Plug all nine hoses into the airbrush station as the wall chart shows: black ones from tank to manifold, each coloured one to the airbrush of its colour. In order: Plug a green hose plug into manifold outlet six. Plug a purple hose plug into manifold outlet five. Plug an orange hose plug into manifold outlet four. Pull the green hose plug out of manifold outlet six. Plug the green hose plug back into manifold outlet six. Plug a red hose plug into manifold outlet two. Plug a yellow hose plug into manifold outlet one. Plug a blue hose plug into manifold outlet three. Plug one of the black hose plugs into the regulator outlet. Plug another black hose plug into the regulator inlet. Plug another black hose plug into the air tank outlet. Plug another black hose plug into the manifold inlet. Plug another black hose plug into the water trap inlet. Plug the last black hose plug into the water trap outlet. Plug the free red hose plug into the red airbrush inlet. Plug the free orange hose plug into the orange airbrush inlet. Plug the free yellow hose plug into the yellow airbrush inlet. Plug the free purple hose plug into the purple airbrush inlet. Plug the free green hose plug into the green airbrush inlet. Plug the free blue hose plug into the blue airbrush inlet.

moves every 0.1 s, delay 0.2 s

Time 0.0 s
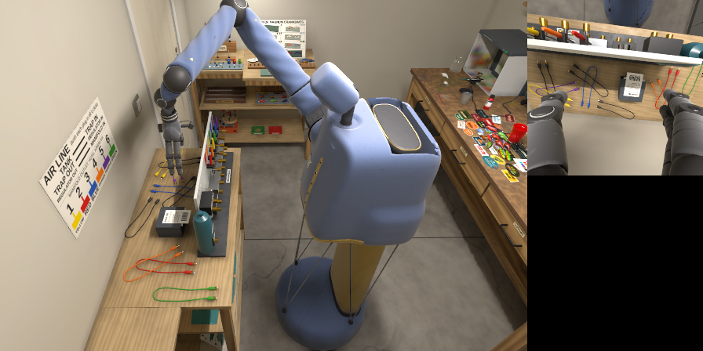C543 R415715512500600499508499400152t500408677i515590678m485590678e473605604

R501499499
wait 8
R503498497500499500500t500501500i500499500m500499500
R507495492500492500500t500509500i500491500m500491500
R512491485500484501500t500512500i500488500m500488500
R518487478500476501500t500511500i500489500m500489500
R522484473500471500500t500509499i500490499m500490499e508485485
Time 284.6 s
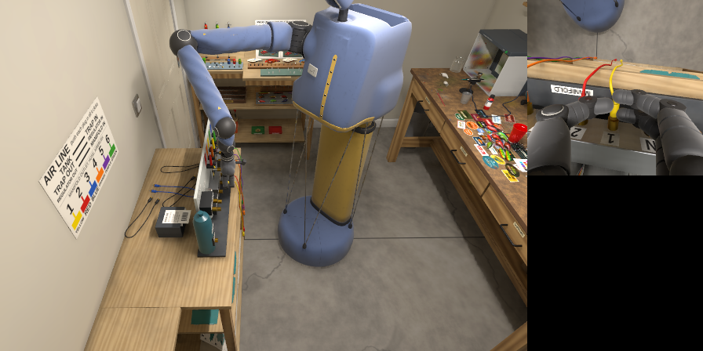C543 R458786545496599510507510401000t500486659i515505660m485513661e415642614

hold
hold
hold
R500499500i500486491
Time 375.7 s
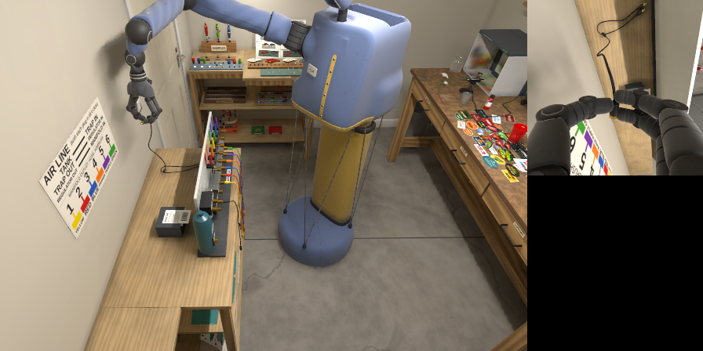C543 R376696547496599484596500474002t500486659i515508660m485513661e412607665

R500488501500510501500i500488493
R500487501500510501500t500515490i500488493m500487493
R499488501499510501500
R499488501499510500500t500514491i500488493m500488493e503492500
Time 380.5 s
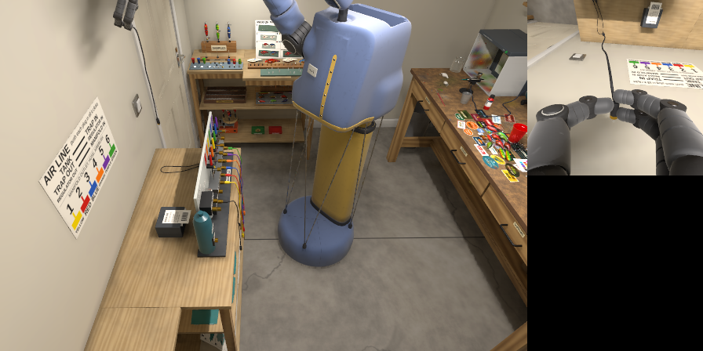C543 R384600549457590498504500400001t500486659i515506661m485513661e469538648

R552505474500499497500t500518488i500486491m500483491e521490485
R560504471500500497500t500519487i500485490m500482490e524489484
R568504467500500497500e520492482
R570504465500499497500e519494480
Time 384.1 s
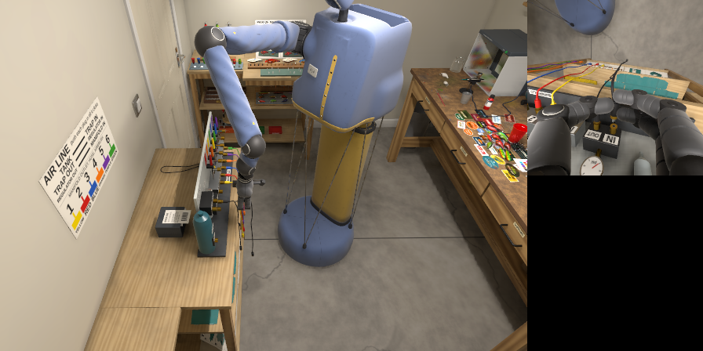C543 R478774502490598518508519402001t500487660i515506661m485513662e453621566

R487519501t500519487
R486511500t500517488i500486491m500484491
R487506501t500515490i500488493m500486492
R492502501
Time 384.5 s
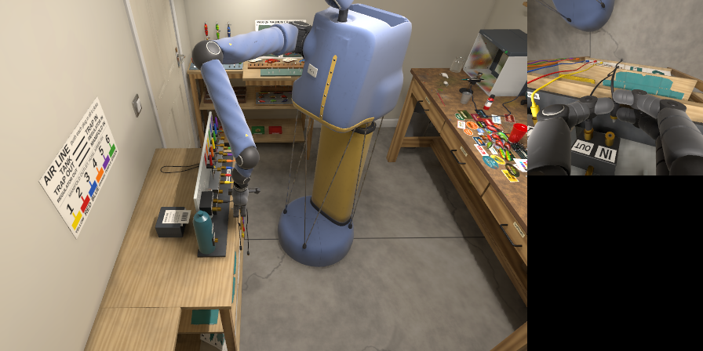C543 R473785502490598518507519402001t500487660i515506661m485513662e449635566

hold
hold
hold
hold
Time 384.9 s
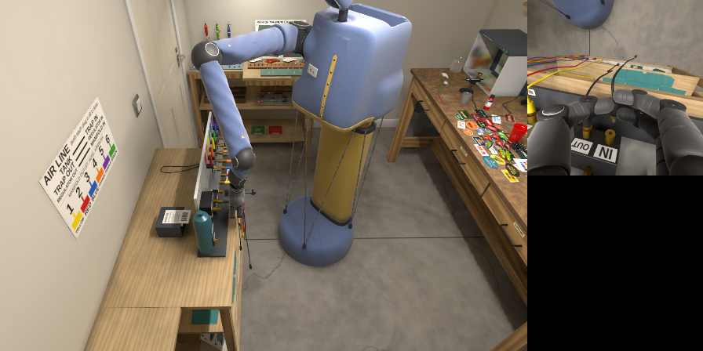C543 R469786502490598518508519402001t500486660i515506661m485513662e447636567

hold
R500499500
hold
hold
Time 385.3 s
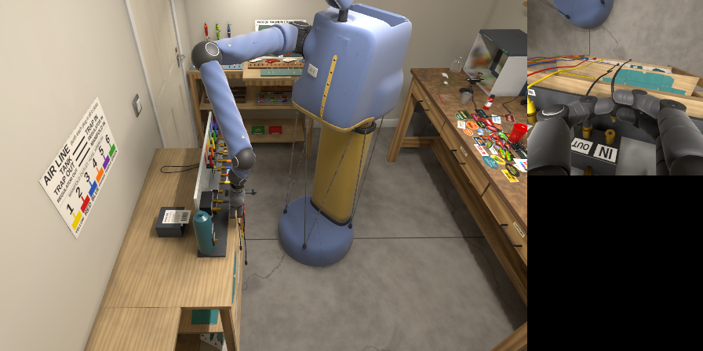C543 R469786502490598518508519402001t500486660i515506661m485513662e447636567

hold
hold
hold
hold
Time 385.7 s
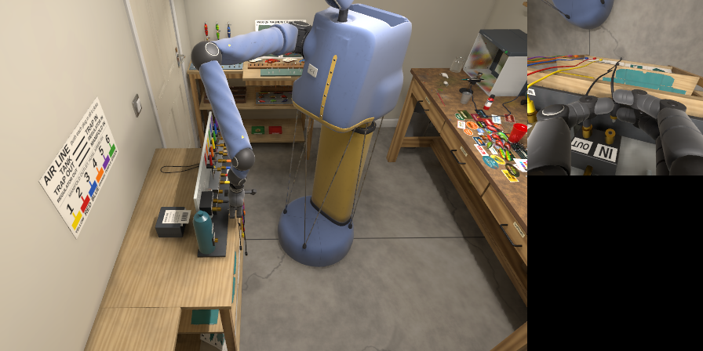C543 R469786502490598518507519402001t500486660i515506661m485513662e447636568

hold
hold
hold
R494498501500503496500
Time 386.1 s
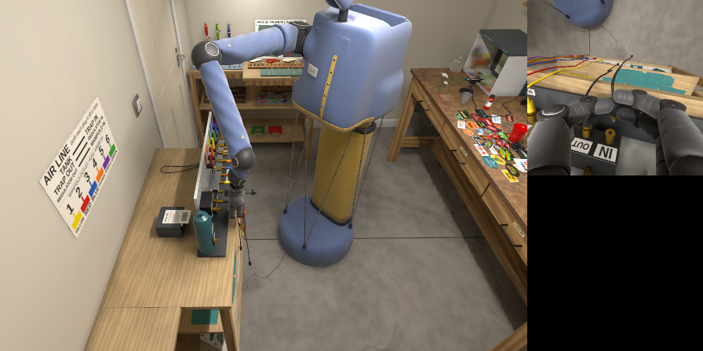C543 R469786502490598518507519402001t500486660i515506661m485513662e447636568

R488498501501506493500
R485498501500505495500i500487492m500485492
R488499501500502498500i500488492m500486492e491511508
R492499501e493512506
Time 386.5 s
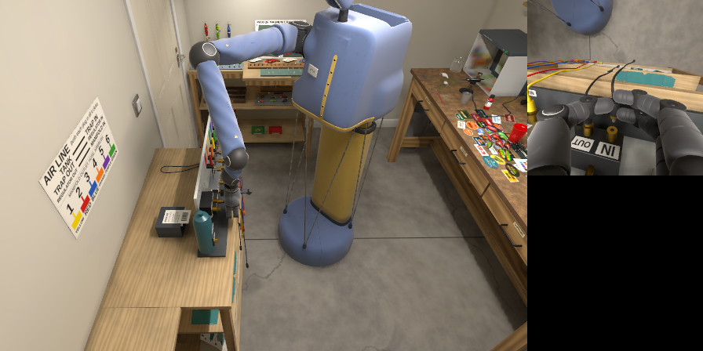C543 R467786502495598519504519402001t500486660i515506661m485513662e444637570

R495499501e494512505
R496499500497500500500e492508508
R497499500494500500500e487504515
R499499501493500500500m500485492
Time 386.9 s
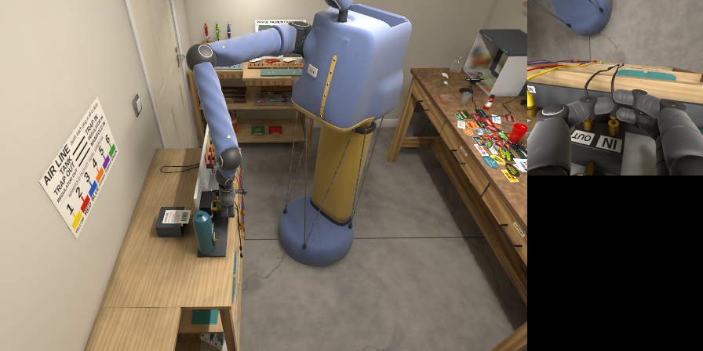C543 R462786502498598519503519402001t500486660i515506661m485513662e441641573

R499498501493500500500t500517488i500486491m500484491
Rt500519487i500485490m500482490
R500499500t500520486i500484489m500481489
hold
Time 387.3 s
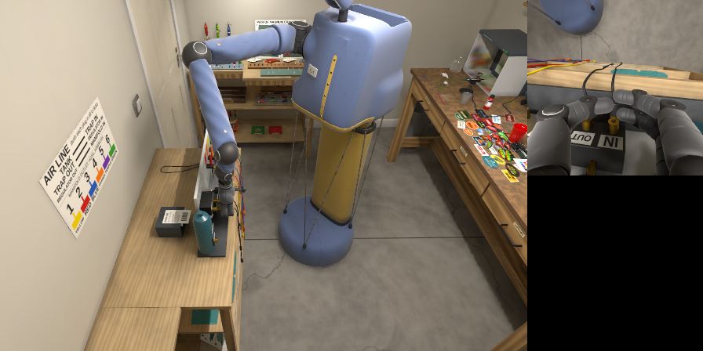C543 R461786502498600509503510401001t500486660i515506661m485513662e435641580

hold
hold
hold
hold
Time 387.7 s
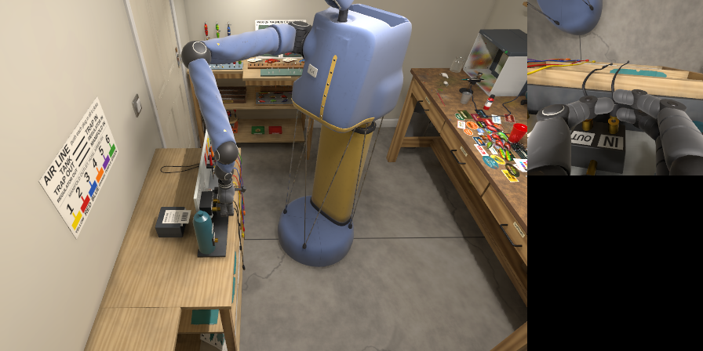C543 R461786502498600509503509400001t500486660i515506661m485513662e434641581

hold
hold
hold
hold
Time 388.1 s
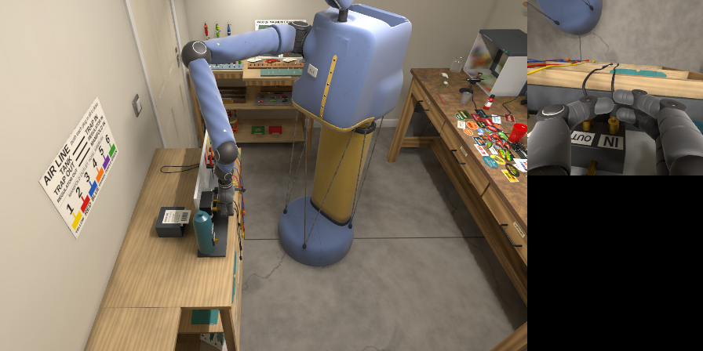C543 R461786502498600509503509400001t500486660i515506661m485513662e434641581

R498498500
R496498500
R494499500502500501500
R494499499505500501500
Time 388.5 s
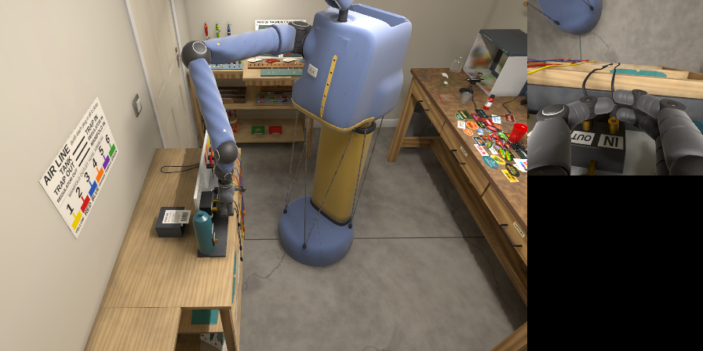C543 R461786502499600509503509400001t500486660i515506661m485513662e434641581

R494499499507500501500
R494498499507501500500
R495498500501501500500
R497499500495500500500
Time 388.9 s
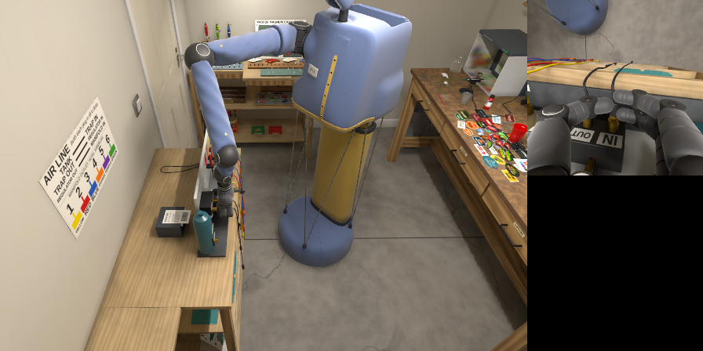C543 R460786502498599516503516401001t500486660i515506661m485513662e437641577

R497498501
R498498501499500500500
hold
hold
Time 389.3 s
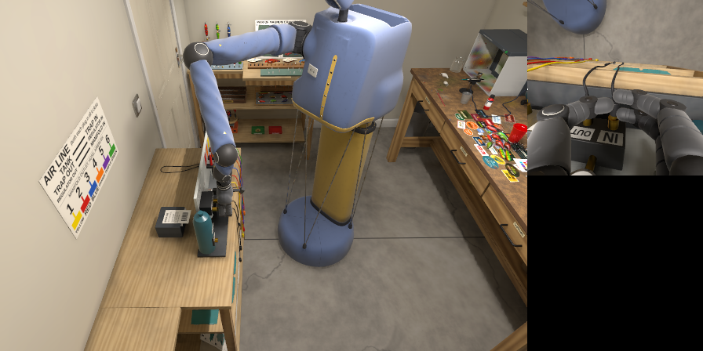C543 R459786502498599513503513401001t500486660i515506661m485513662e436641578

hold
hold
hold
hold
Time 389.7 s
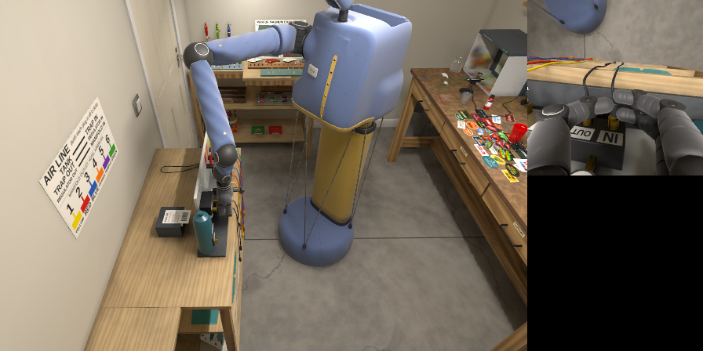C543 R459786502498599514503514401001t500486660i515506661m485513662e436641578

hold
hold
hold
hold
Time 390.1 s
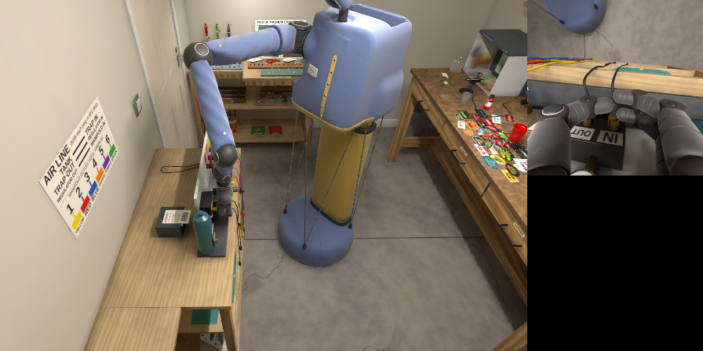C543 R459786502498599514503514401001t500486660i515506661m485513662e436641578

hold
hold
hold
hold
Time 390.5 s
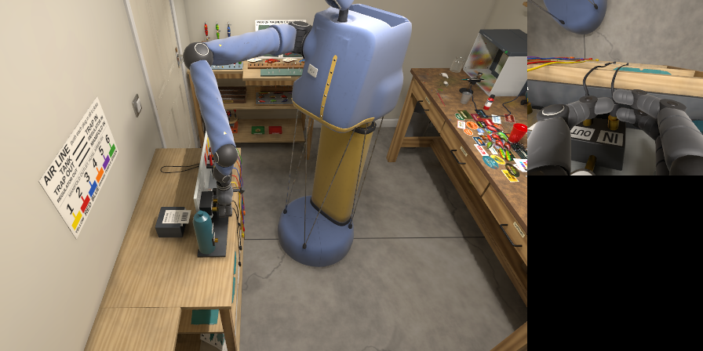C543 R459786502498599514503514401001t500486660i515506661m485513662e436641578

hold
hold
hold
hold
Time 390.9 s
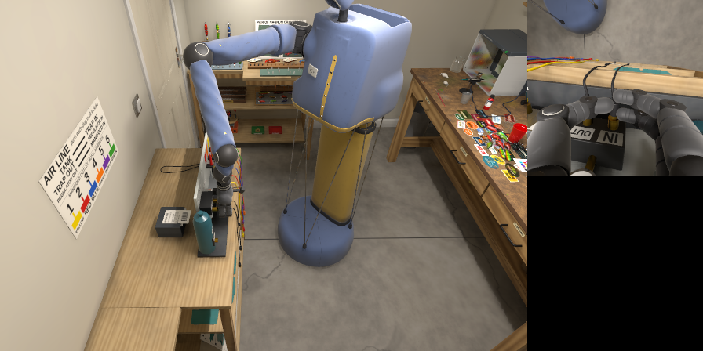C543 R459786502498599514503514401001t500486660i515506661m485513662e436641578

hold
hold
hold
hold
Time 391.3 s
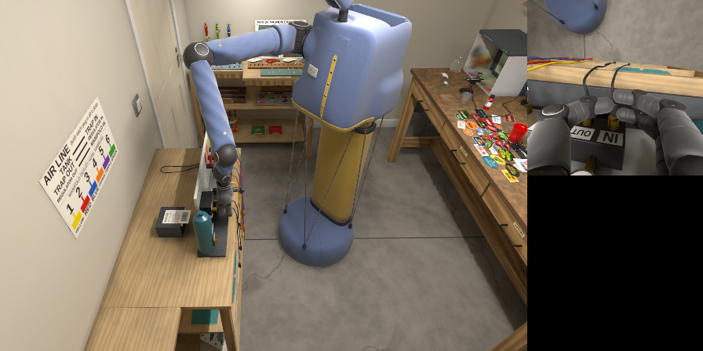C543 R459786502498599514503514401001t500486660i515506661m485513662e436641578

hold
hold
hold
hold
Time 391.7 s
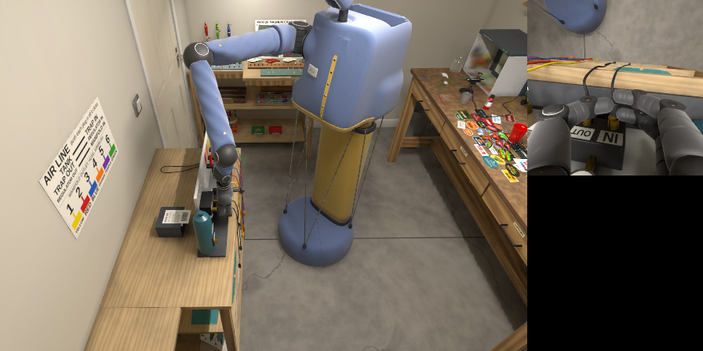C543 R459786502498599514503514401001t500486660i515506661m485513662e436641578

hold
hold
hold
hold
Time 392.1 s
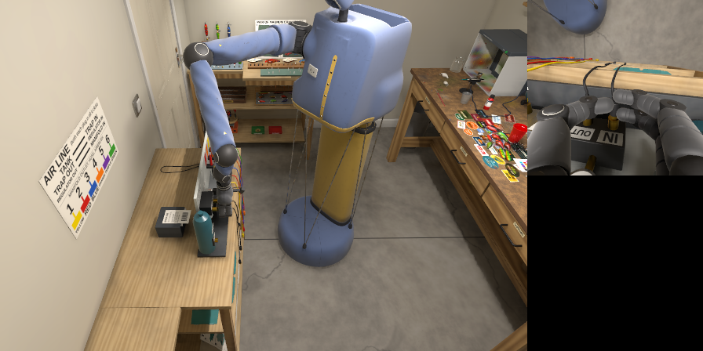C543 R459786502498599514503514401001t500486660i515506661m485513662e436641578

hold
hold
hold
hold
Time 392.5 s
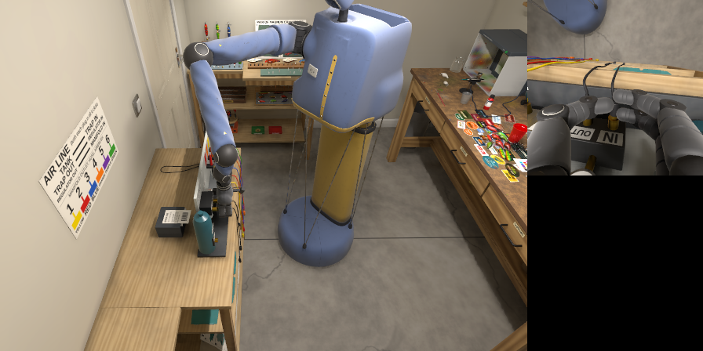C543 R459786502498599514503514401001t500486660i515506661m485513662e436641578

hold
hold
hold
hold
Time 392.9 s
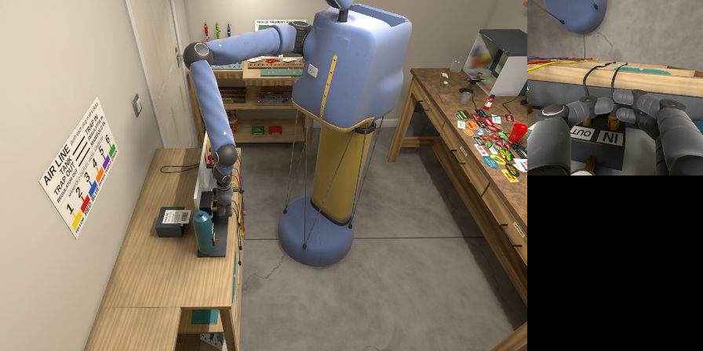C543 R459786502498599514503514401001t500486660i515506661m485513662e436641578

hold
hold
hold
R500499500t500518487i500487490m500484490
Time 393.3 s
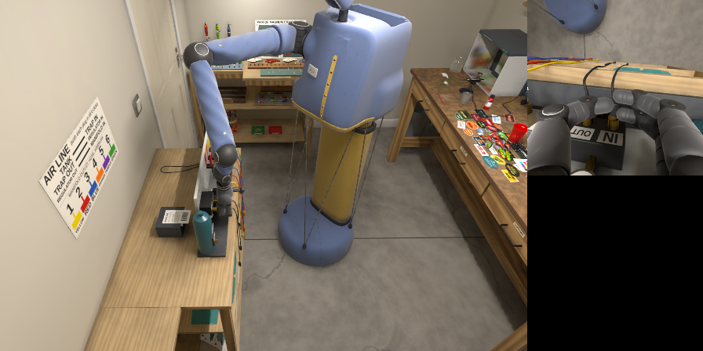C543 R459786502498599514503514401001t500486660i515506661m485513662e436641578

R502499500500500500500t500507494i500498495m500494494
Rt500495497i500511498m500505497
Rt500490499i500513499m500509499
Rt500489500i500515499m500509500
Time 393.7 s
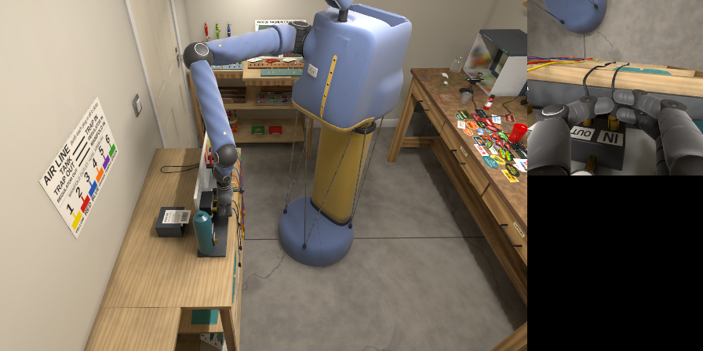C543 R459786502498599514503514401002t500486659i515508661m485514661e436641578

R502498500i500509501
Rt500498500m500502500
R502497500
R506489501500499500500
